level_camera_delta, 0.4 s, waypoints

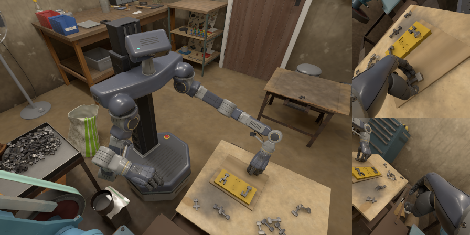R -89 711 383, 45 88 -13, 85 -47 -25, 11, tips 15 29 124, 15 65 125, 6 44 74, -10 41 66, -21 39 59. L 419 955 599, 3 100 3, 70 -5 71, 27, tips 15 -26 124, 23 -68 125, 6 -68 125, -10 -40 66, -22 -39 60. Base. Camera 1424, -1 67 74, 100 2 0

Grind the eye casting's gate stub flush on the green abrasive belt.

R500500500t500500500i500500500m500500500r500500500l500500500 L500501500500500500493t500496500i500504500m500504500r500500499l500500500 B500500500
